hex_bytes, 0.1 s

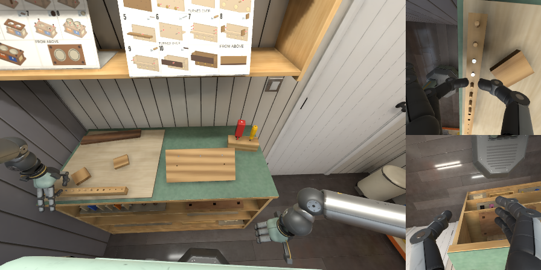R 286 743 113, -1 100 0, -100 -1 4, 83, tips 0 -51 145, 23 49 146, 0 50 147, -23 50 147. L -676 704 297, 1 100 -3, -3 3 100, 15, tips 0 17 129, 23 -102 129, 0 -16 130, -23 -103 129. Base. Head 2 47. Camera 1642, 0 73 68, 100 0 0

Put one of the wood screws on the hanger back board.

80080080080080080055C80080080080080080080080080080080080080D7EA85E8047FE81DE04800800800800800800800800800800800800800800800800800
